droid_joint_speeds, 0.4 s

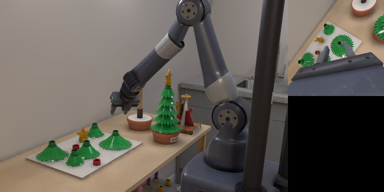R joints -5 30 105 -73 26 -73, 559 -52 179, 57 -37 -73, -61 -79 -7, 48. Torso joints 566. Base. Camera -239 1067 588, 50 -83 -24, -85 -52 3

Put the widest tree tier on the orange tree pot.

[0.02, 0.39, -0.12, -0.58, -0.01, 0.45, 0.56, 0.000, 0.000, 0.000, 0.000]
